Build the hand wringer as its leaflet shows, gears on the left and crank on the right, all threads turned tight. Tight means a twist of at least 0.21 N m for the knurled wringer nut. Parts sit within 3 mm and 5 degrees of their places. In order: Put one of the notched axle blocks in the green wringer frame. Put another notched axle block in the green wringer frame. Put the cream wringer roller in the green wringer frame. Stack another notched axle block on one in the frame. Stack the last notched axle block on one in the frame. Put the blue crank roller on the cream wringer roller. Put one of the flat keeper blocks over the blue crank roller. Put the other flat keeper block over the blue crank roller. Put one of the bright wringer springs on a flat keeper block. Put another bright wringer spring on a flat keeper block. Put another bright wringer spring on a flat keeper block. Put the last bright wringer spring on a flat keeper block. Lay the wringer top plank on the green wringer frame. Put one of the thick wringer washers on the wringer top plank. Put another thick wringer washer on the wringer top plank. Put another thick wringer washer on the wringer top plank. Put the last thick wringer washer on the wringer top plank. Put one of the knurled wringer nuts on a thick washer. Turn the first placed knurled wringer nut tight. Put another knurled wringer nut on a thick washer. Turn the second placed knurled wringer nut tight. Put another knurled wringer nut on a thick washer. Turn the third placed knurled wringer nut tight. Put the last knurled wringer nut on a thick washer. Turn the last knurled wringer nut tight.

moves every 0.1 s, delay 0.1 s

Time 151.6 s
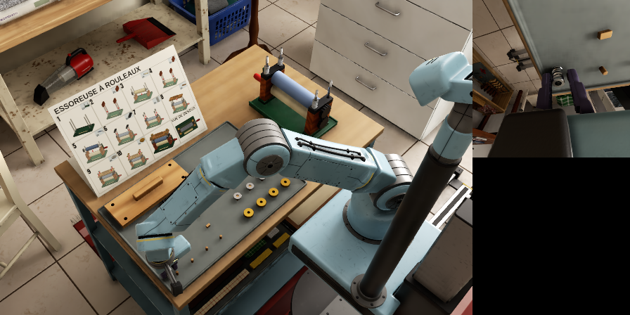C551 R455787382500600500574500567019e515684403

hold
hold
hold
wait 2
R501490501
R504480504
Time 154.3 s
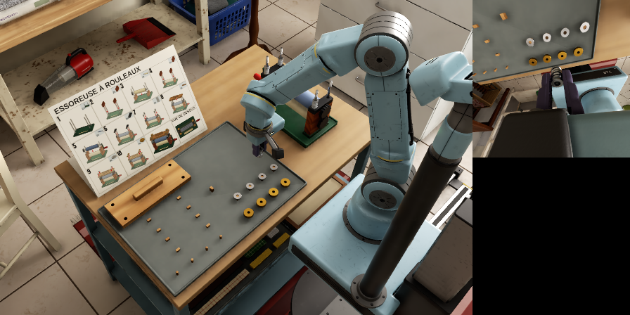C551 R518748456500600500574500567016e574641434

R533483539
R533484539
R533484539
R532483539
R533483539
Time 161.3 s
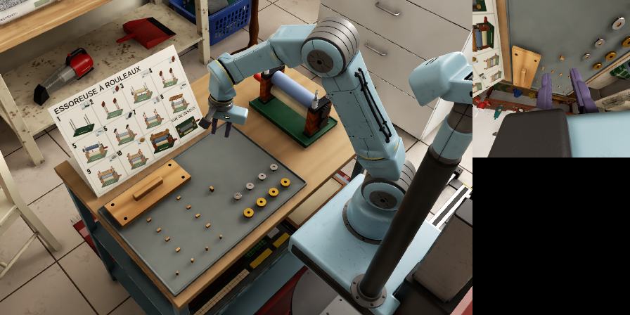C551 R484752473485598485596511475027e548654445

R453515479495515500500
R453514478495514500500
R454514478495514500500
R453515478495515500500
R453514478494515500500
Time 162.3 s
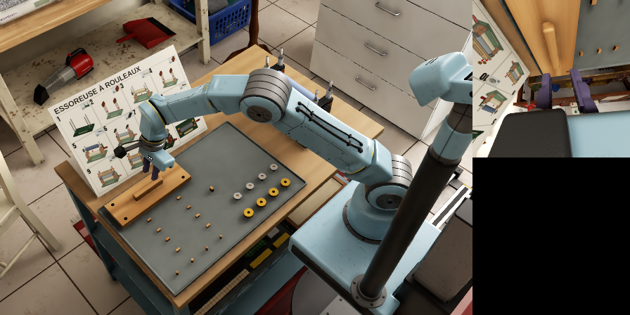C551 R437767450476594477571500430027e516680436

R496501499
hold
hold
hold
R500500500
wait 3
R500511500
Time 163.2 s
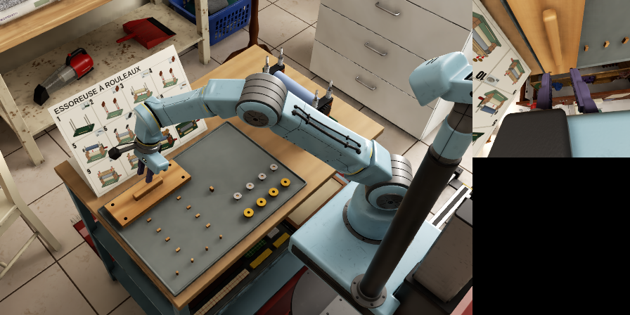C551 R434768449475594477569501428027e515681435

R500522500
R500529500
R501528501
R501522500500501500500
R501517499
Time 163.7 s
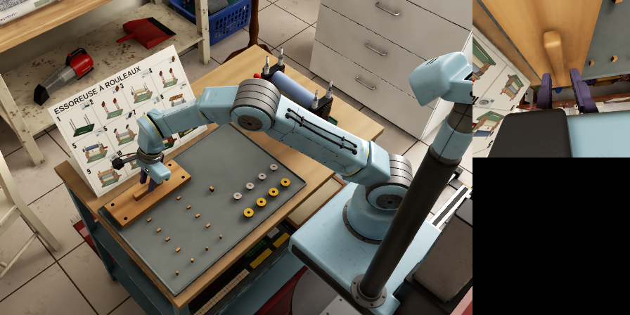C551 R435780449475594477569500428027e512686437

R501510498
R501505499
R501502499
hold
R500500500
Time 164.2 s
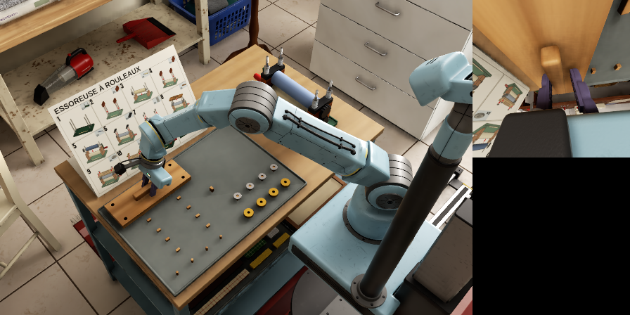C551 R435784448475594477569500427027e511689437

R500500500500500500473
hold
hold
hold
hold
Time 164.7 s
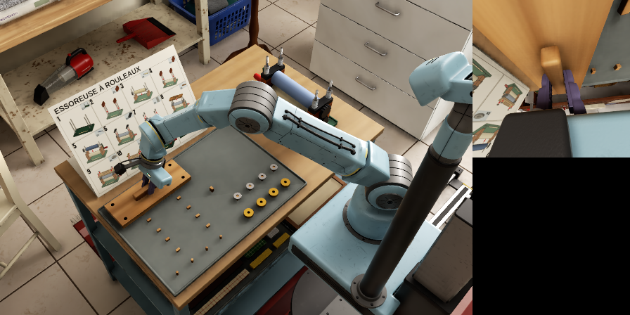C551 R435784448475594477569500427018e511689437

hold
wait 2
R504489503500498500500
R509478506500496500500
R520471514501493499500
R530471521503490499500
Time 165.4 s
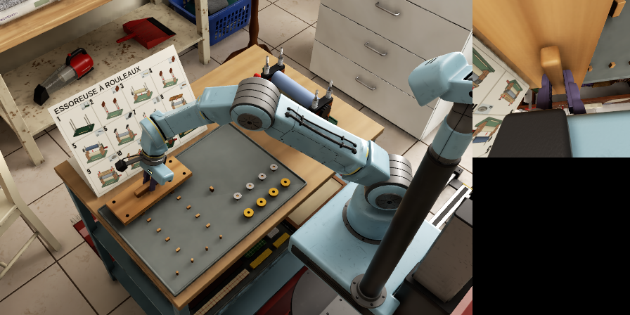C551 R437779450476594476571500429017e513685438

R537472526503488499500
R540475526503486499500
R541477528502485499500
R541479528502485498500
R541479529502485498500
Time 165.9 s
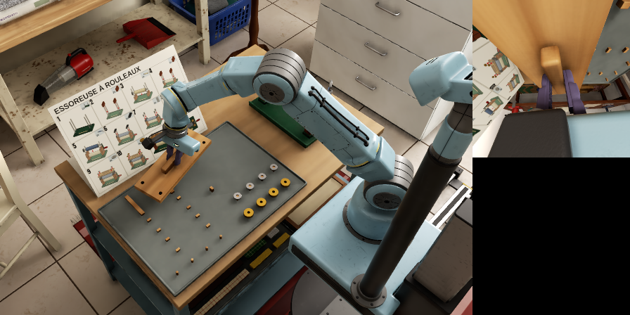C551 R456766463483595476585502448017e526671445

R542478529502485499500
R541479528502486499500
R541479528501485499500
R541479528501485498500
R542478528501485498500
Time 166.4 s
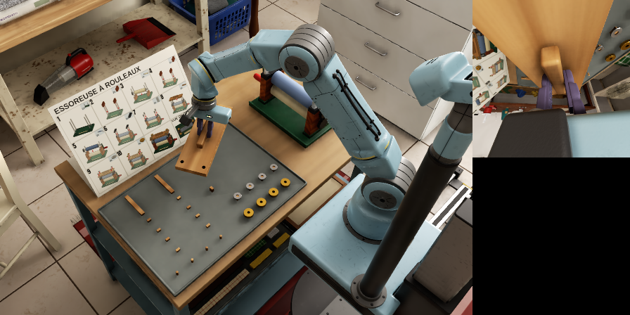C551 R479754478491597475597502474017e540661452

R542478528501485499500
R541479528500486499500
R541479529500485499500
R540479528500485499500
R541478528499485498500
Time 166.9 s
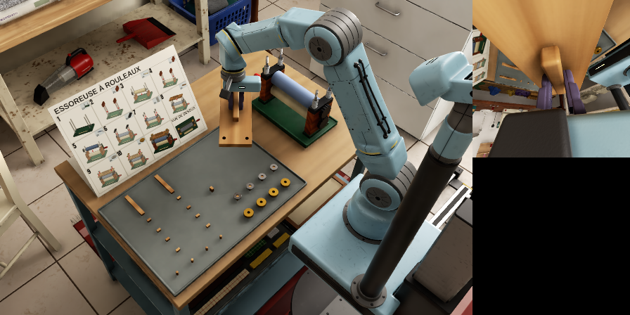C551 R501743493500597475600500502017e554654457

R542478528499485498500
R542479529499485499500
R541478529499485499500
R541478529499485499500
R541479528498486499500
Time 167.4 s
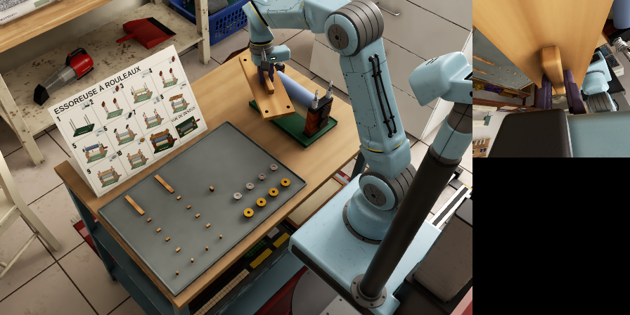C551 R524731508510596475595498530017e565651461

R542479528498486499500
R542480528498485499500
R541484528498485499500
R539490528497486499500
R533502523497488499500
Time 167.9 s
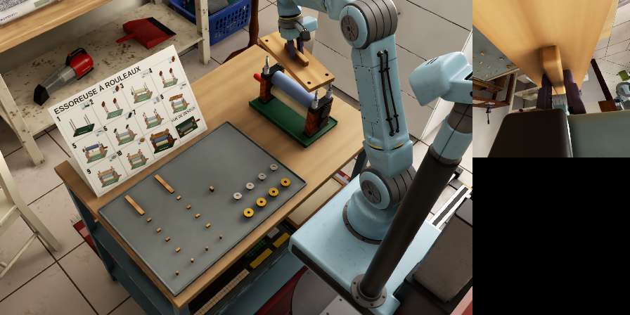C551 R546721523518595475583499555017e572651466

R525513517498491499500
R514518509499495499500
R507517505500498500500
R502512502
R500507500
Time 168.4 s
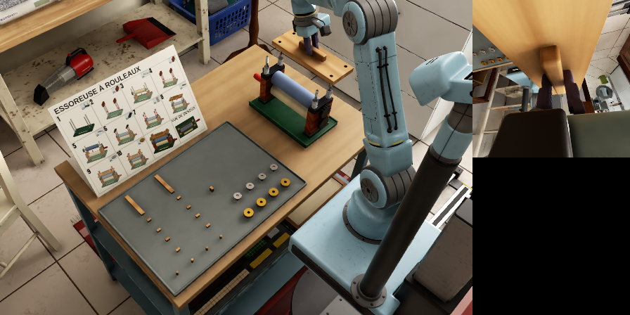C551 R558727531523594474574500567017e574653472

hold
hold
hold
hold
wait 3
R490502497
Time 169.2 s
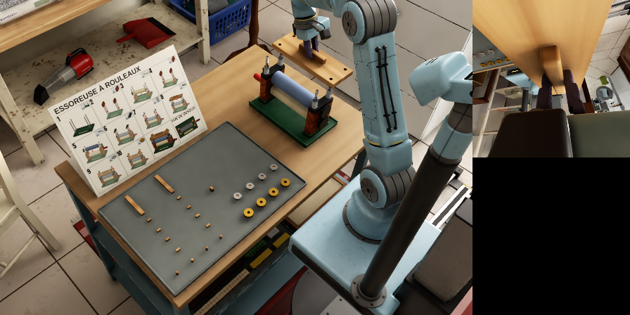C551 R558729531522594474575500567017e574654472

R481506495
R478507494500500499500
R482507495
R489507497
R497507499
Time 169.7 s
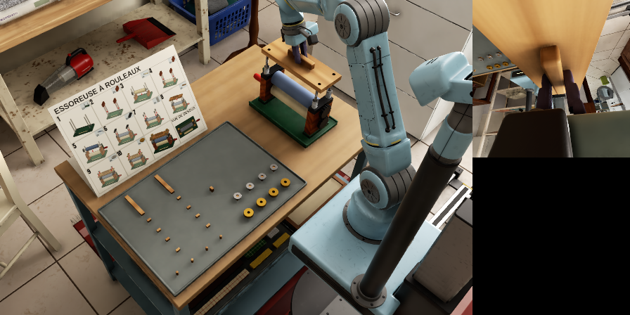C551 R549732529523594474575500567017e570655473

R500508500
R500508500
R500505500
hold
hold
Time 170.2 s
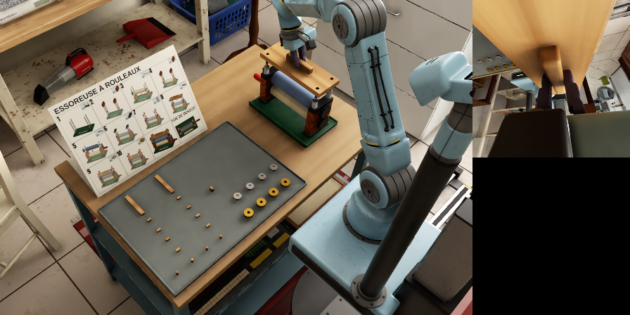C551 R549736529523594474575500567017e569656474

hold
R500507500
R500515500
R500517500
R500514500
R500510500
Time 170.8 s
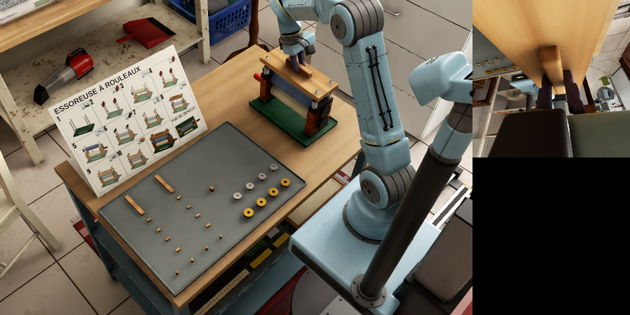C551 R549741529523594474575500567017e568657475

R500506500
hold
hold
hold
R500501500500500500510
hold
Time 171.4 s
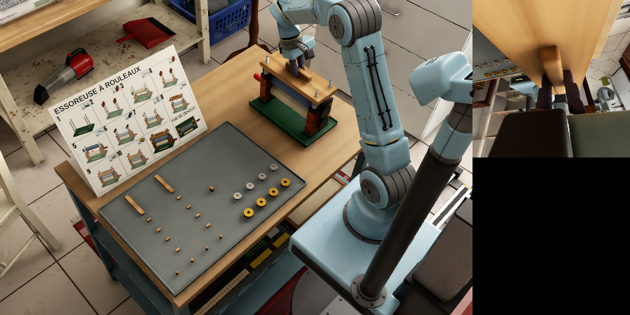C551 R549745529523594474574500567017e568658476

hold
hold
R499500499
R498499498
R498493498
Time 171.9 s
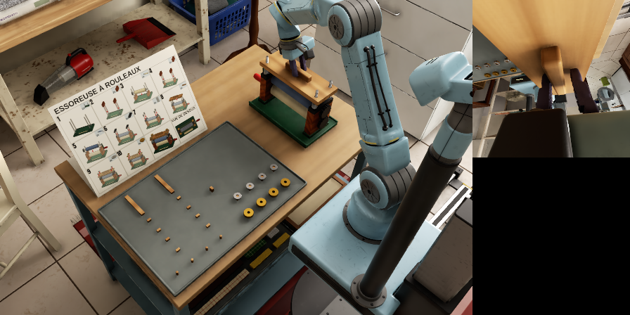C551 R549745528523594474574500567028e568658476

R499483499
R497480493501501501500
R493484481503503502500
R489492467505505503500
R485498456507507503500
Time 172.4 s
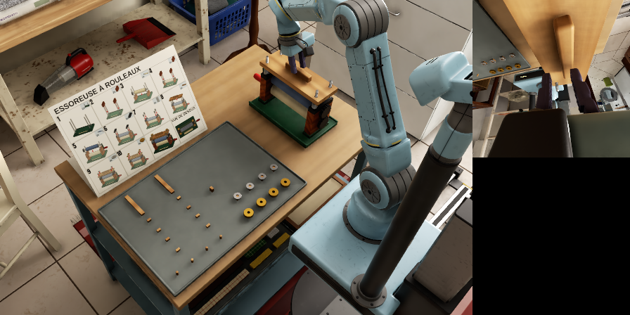C551 R546737523521595477577499564028e569654471

R483503451508509504500
R482505449508509504500
R483506451507509504505
R482507450507509505500
R483510451507509505500
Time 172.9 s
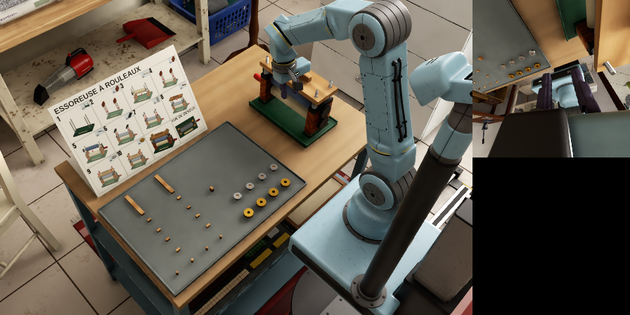C551 R537740496511599488586497551032e574645451

R484515452507509505500
R485524457506508505500
R487534465504506504500
R490543473503505503500
R494549484502503502500
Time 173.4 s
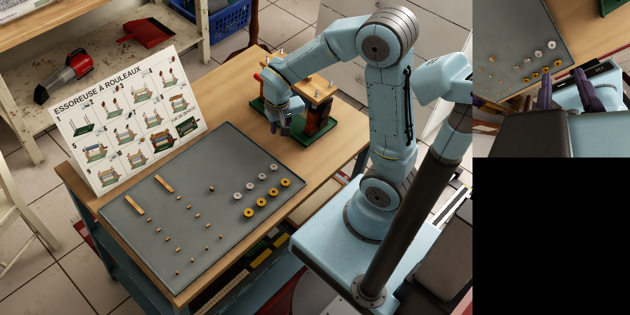C551 R529753473501600498592499538033e575642441

R498551492
R499552498
R500545500
R501532501
R501520500
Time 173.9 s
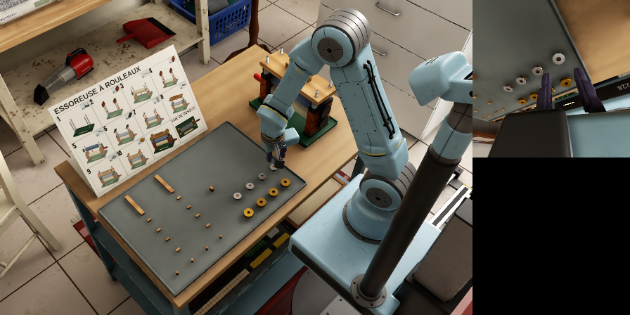C551 R528779470500600499593500537033e556651452

R500511500
R500505500
hold
hold
hold
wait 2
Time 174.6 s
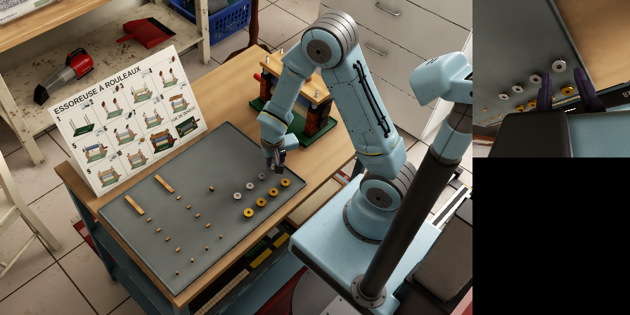C551 R528783470500600500593500537033e551655455

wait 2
R499508501
R499514501
R499514501
R501510501501501500500
R502506501
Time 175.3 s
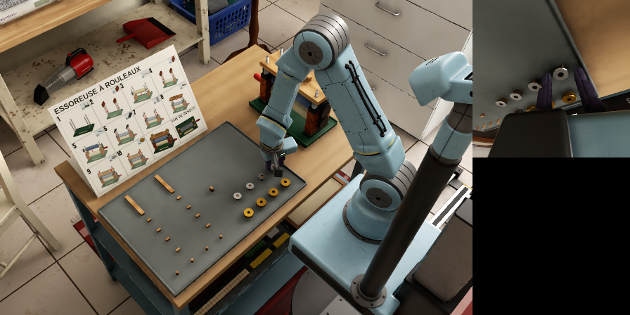C551 R528788471500600500593500536033e547658458

R502503500500500500500
hold
hold
R500500500500500500468
hold
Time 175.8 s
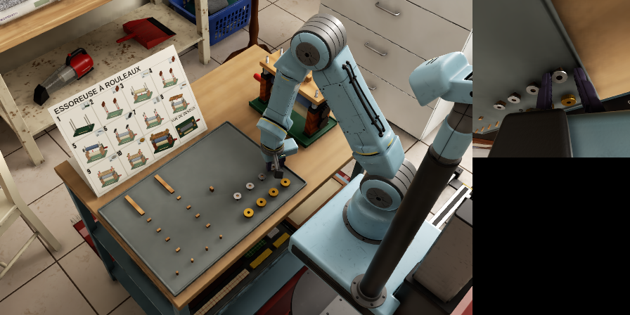C551 R528789471500600500593500536032e546659458

hold
hold
hold
hold
hold
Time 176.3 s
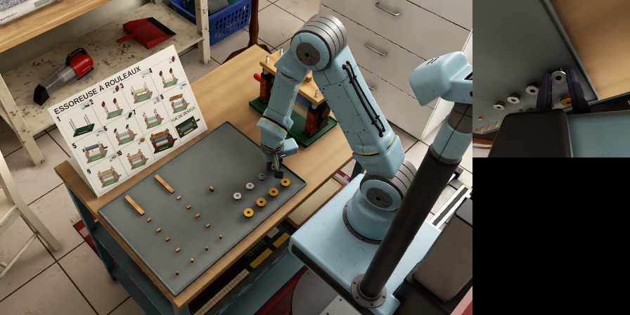C551 R528789471500600500593500536021e546659458

hold
R499489503
R499477509500499500500
R499468520500497500500
R497464531500495500500
R497465537499495500500
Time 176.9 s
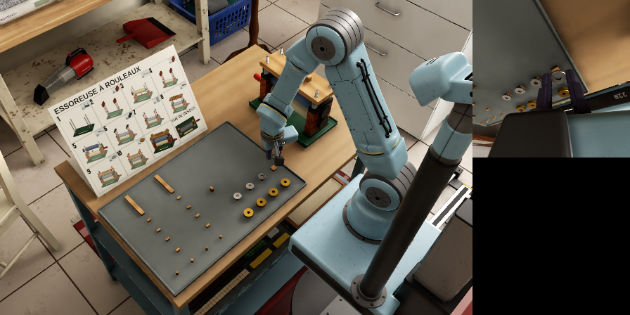C551 R528779477500600500592500539021e553654456

R497467539500495500500
R496469541500494500500
R496470541500494500500
R497469543500494500500
R497469541500494500500
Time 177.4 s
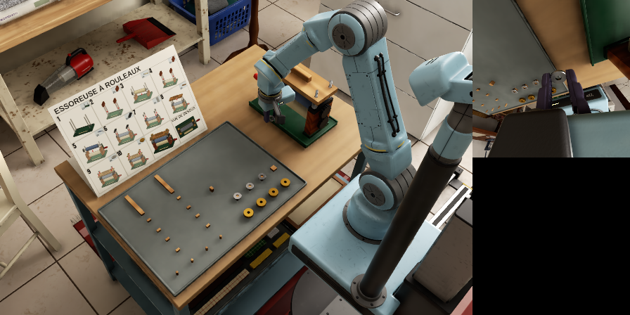C551 R526761499500600500587500549021e565650459

R496469542500494500500
R496469542500494500500
R497469543500494500500
R497470542500494500500
R496470543500494500500
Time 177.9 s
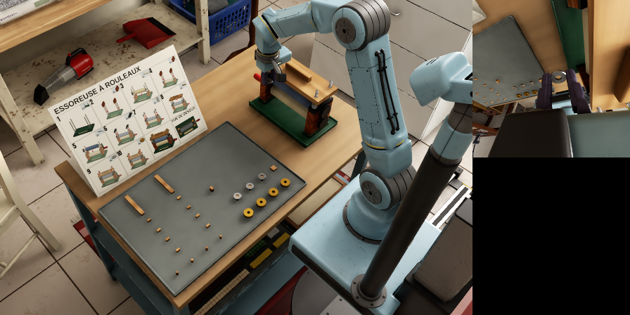C551 R524743522501600500581500559021e568652465

R496473541501494501500
R497479540501495501500
R498489535500496500500
R498501525500497500500
R498510513500498500500
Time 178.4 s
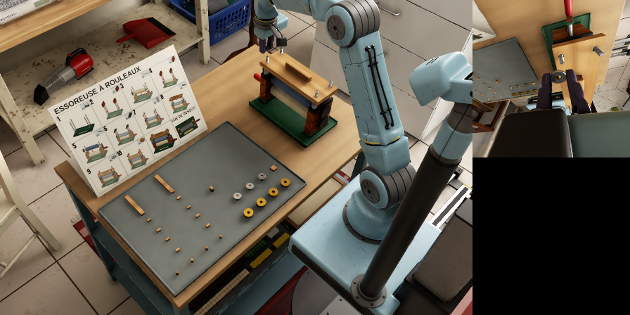C551 R523732543500600500575500566021e567659476

R499510505
R500507502
hold
hold
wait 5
R504506494
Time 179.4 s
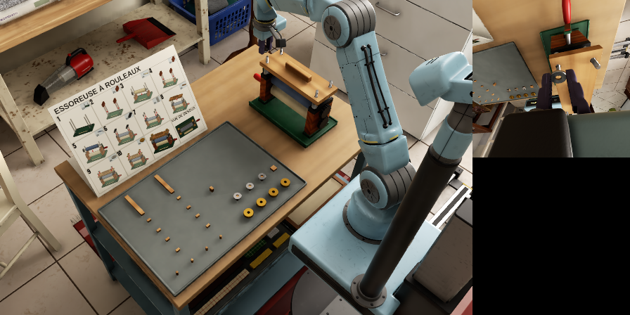C551 R523736545500600500574500567021e565661480

R508511490
R506511494
R501508500
R499507501
R500507500
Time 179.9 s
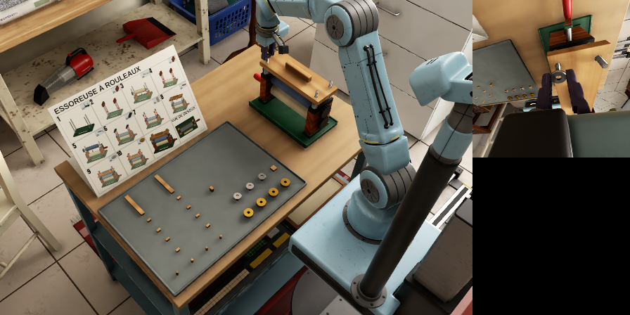C551 R525740543500600500574500567021e566660479

R500510500
R500512500
R500509500
R500505500
R500503500
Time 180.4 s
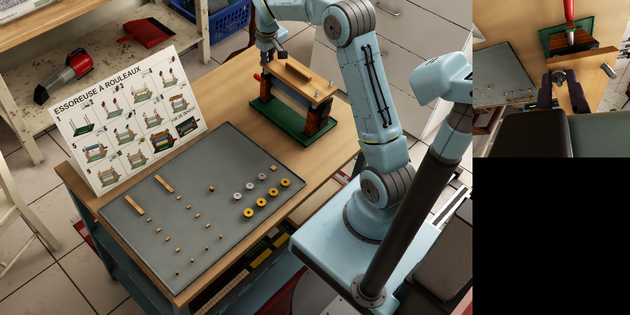C551 R524745543500600500574500567021e566662480

hold
hold
R500500500500500500512
hold
hold
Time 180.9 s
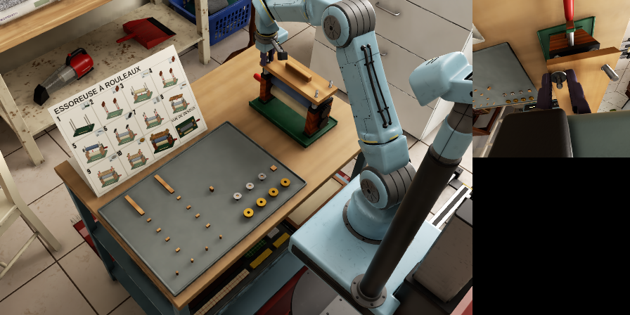C551 R524746543500600500574500567024e565662480

hold
R500500499
R498500498
R498494498
R499483498
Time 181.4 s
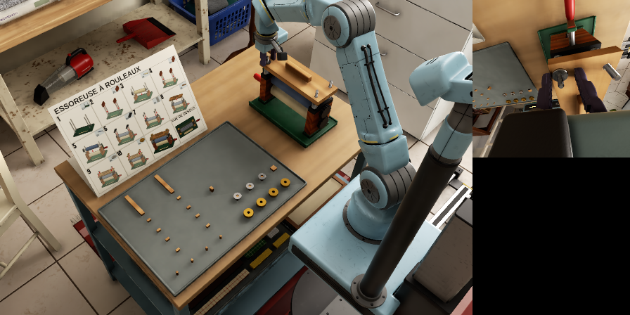C551 R524745542500600500574500567033e565662480

R500479493
R499483484500502500500
R497492473500504500500
R497502462500505500500
R497511455500506500500
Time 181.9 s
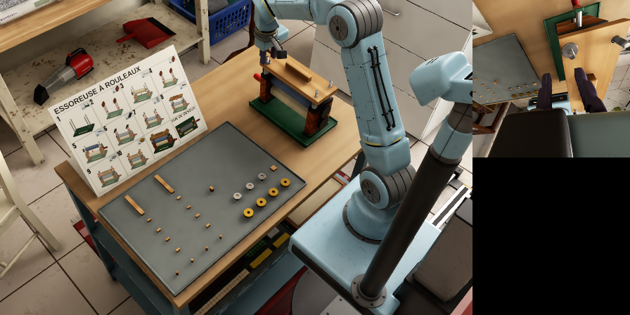C551 R523738533500600500577500564033e567657473

R497516454500506500500
R497520452499506500500
R497521452499506500500
R497520454500506500500
R496520454500506500500
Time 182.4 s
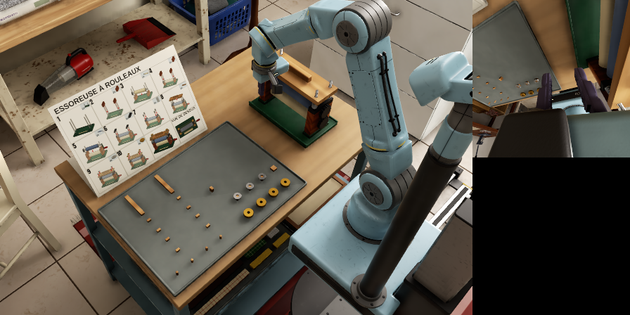C551 R521748508500600500584500555033e568650461

R496520453500506500500
R497520453500506500500
R497521453500506500500
R497522454499506500500
R497524455499505499500
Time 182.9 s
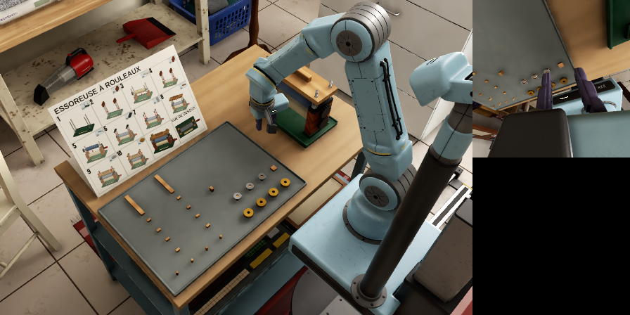C551 R519759482500600500590500544033e565647451

R497528458500505500500
R497533464500505500500
R499536472500504500500
R499533482500502500500
R499525491
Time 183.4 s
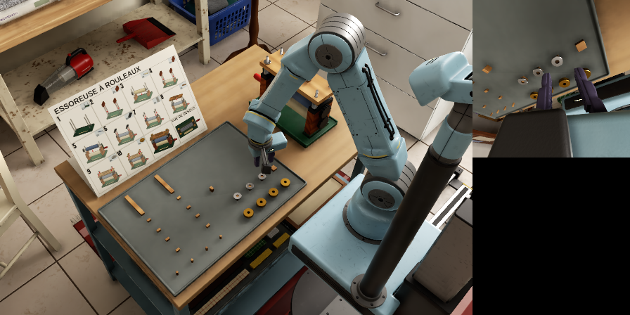C551 R518777463500600500593500537033e553651447

R500517497
R501509499
R500504500
hold
hold
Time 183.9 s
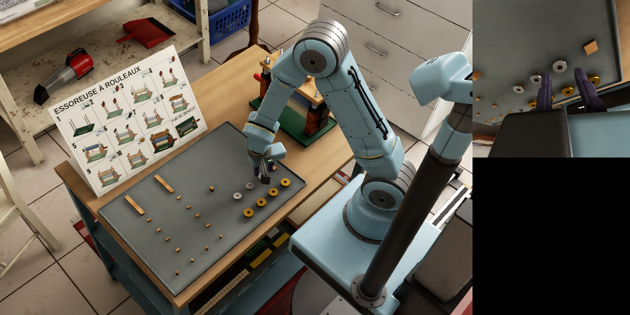C551 R518783461500600500593500536033e546656449

hold
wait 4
R500508500
R500515500
R501515500
R502509500
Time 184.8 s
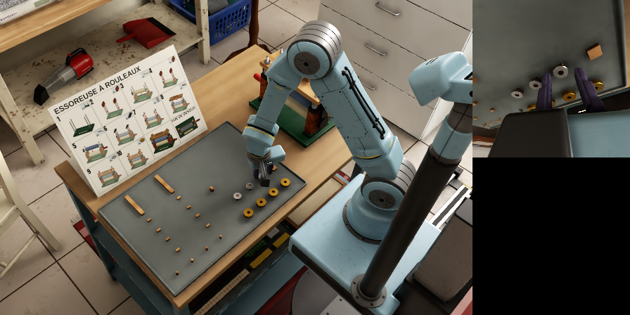C551 R518787462500600500593500537033e543658450

R502505500
R501503501
hold
hold
R500500500500500500467
